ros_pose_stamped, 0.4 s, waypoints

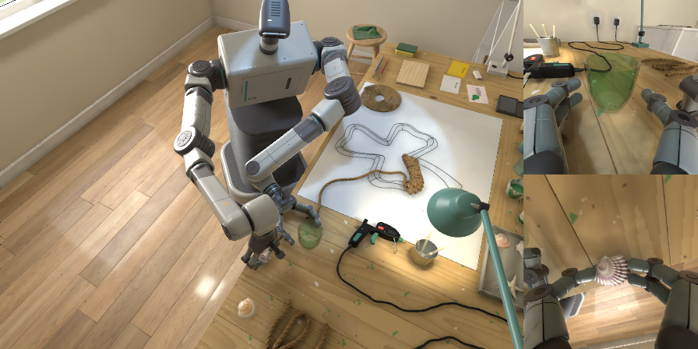R 832 -210 20, 1 0 -100, 46 -89 0, 40, tips 0 -28 129, 12 29 131, -12 30 131. L 795 -71 35, 92 34 -17, 34 -94 0, 85, tips 0 53 146, 12 -49 146, -12 -49 146. Camera 1262 -301 945, -62 14 -77, 26 96 -4
right_pose: {position: {x: 0.8316, y: -0.2096, z: 0.0205}, orientation: {x: 0.972, y: 0.235, z: 0.003, w: 0.001}}
right_gripper: {position: 0.0398}
right_thumb: {thumb_x: 0.0000, thumb_y: -0.0277, thumb_z: 0.1295}
right_index: {index_x: 0.0115, index_y: 0.0289, index_z: 0.1307}
right_middle: {middle_x: -0.0115, middle_y: 0.0295, middle_z: 0.1308}
left_pose: {position: {x: 0.7949, y: -0.0712, z: 0.0355}, orientation: {x: -0.755, y: -0.134, z: -0.632, w: 0.113}}
left_gripper: {position: 0.0850}
left_thumb: {thumb_x: 0.0000, thumb_y: 0.0528, thumb_z: 0.1457}
left_index: {index_x: 0.0115, index_y: -0.0493, index_z: 0.1463}
left_middle: {middle_x: -0.0115, middle_y: -0.0493, middle_z: 0.1463}

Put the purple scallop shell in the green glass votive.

right_pose: {position: {x: 0.8291, y: -0.1926, z: 0.0828}, orientation: {x: 0.972, y: 0.235, z: 0.025, w: -0.002}}
right_gripper: {position: 0.0253}
right_thumb: {thumb_x: 0.0000, thumb_y: -0.0243, thumb_z: 0.1284}
right_index: {index_x: 0.0115, index_y: 0.0276, index_z: 0.1295}
right_middle: {middle_x: -0.0115, middle_y: 0.0268, middle_z: 0.1303}
left_pose: {position: {x: 0.8154, y: -0.0639, z: 0.0287}, orientation: {x: -0.755, y: -0.133, z: -0.633, w: 0.112}}
left_gripper: {position: 0.0723}
left_thumb: {thumb_x: 0.0000, thumb_y: 0.0487, thumb_z: 0.1456}
left_index: {index_x: 0.0115, index_y: -0.0417, index_z: 0.1463}
left_middle: {middle_x: -0.0115, middle_y: -0.0417, middle_z: 0.1463}
